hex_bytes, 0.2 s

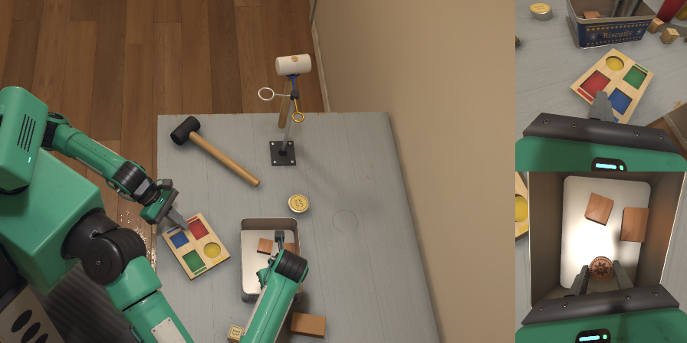R 169 1583 630, -9 97 23, 95 1 32, 45. L -82 1579 783, 69 65 -32, -42 0 -91, 0. Camera 2368, 7 85 52, 100 -8 0

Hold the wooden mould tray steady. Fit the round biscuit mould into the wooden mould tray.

7FE7FE80A800800800E9C7EC801816800800800FF7
